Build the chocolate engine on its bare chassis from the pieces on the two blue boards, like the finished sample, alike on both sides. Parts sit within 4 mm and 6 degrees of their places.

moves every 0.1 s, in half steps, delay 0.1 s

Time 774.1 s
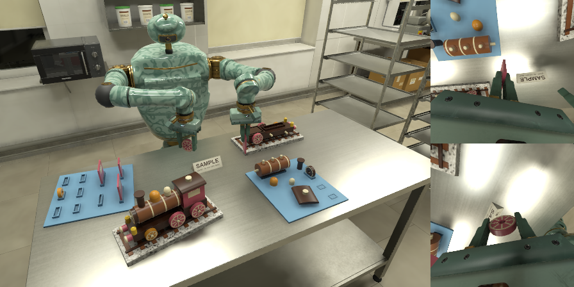C531 R479651492501600500407501537052e407594497 L537640486502600501401502487005e562598552

R507498503 B502553558
B502557563
B502555562
B503550557
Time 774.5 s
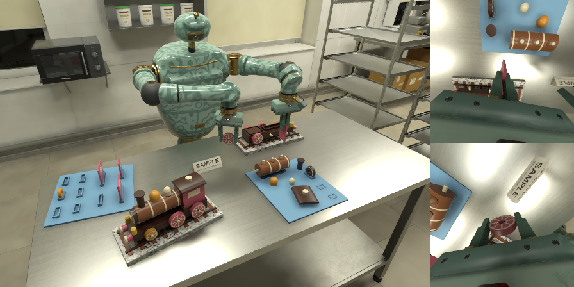C531 R524650507500600500402500519052e451594499 L582640512501600500405501469005e594598582

B503541546
B502531534
B501517519
hold
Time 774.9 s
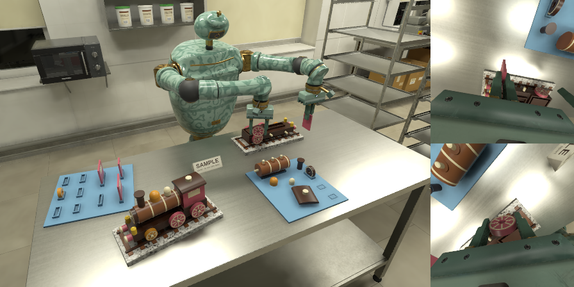C531 R549650520500600500400500509052e477594504 L606640531500600500409500459005e610598601

hold
R495500498501500498500
hold
hold
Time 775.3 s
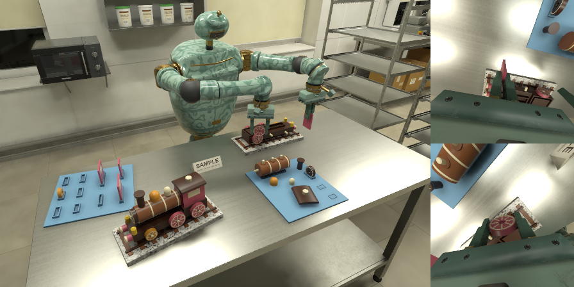C531 R548651520501600500400501509052e476594504 L605640530501600501409501459005e609598601

hold
hold
hold
hold
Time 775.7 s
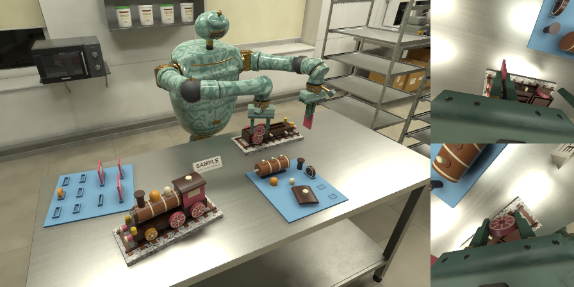C531 R548651520501600500400501509052e476594504 L605640530501600501409501459005e609598601

hold
hold
hold
hold
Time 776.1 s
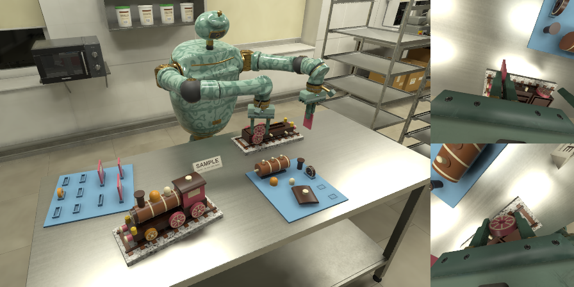C531 R548651520501600500400501509052e476594504 L605640530501600501409501459005e609598601

hold
R501498503
R508500508500494500500
R518502514500486500500
R534506528500476500500
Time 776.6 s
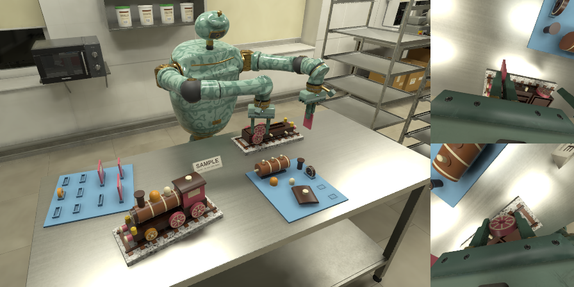C531 R549651521501600501400501506052e478594505 L605640530501600501409501459005e609598601

R550508540500464500500
R563510550500454500500
R572514555498448499500
R560526548499456497500
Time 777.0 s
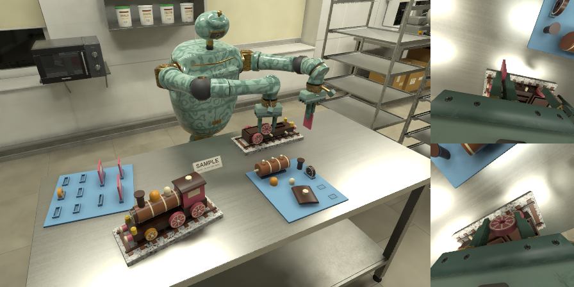C531 R560653529500600501403500478052e492595514 L605640530501600501409501459005e609598601

R542538534501468498500
R521552516501484498500
R506560507
R499548502
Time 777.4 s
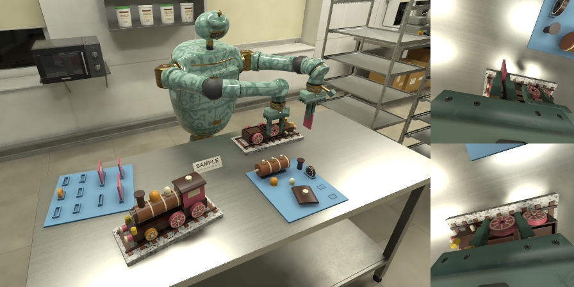C531 R568662535500600501409501459052e498601519 L605640530501600501409501459005e609598601

R499530502
R499512502
R497504501500498500500
hold
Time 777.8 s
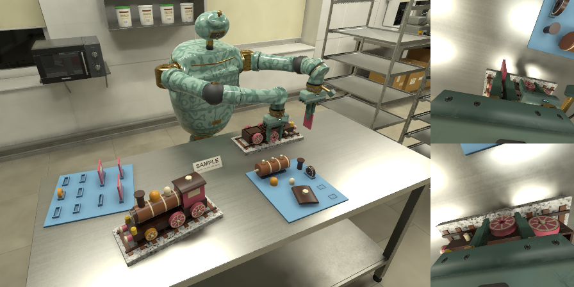C531 R568668535501600501409501459052e498604519 L605640530501600501409501459005e609598601

R500498500500500500500
hold
R499498502
hold
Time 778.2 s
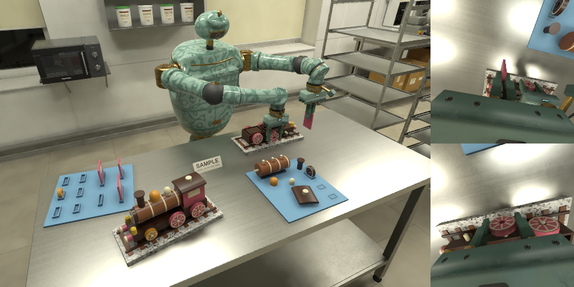C531 R568668535501600501409501459052e498604519 L605640530501600501409501459005e609598601

R497498503
R497498507
R495498511
R493498516
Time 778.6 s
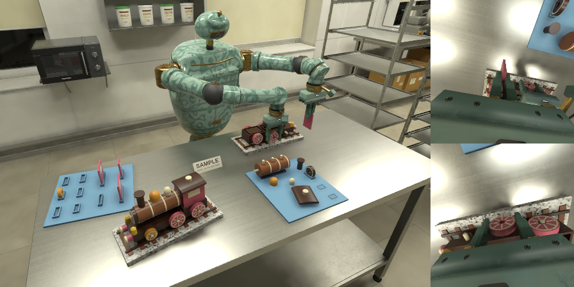C531 R568668536501600501409501459052e497604519 L605640530501600501409501459005e609598601

R490498518
R492498518
R494498513
R496498509
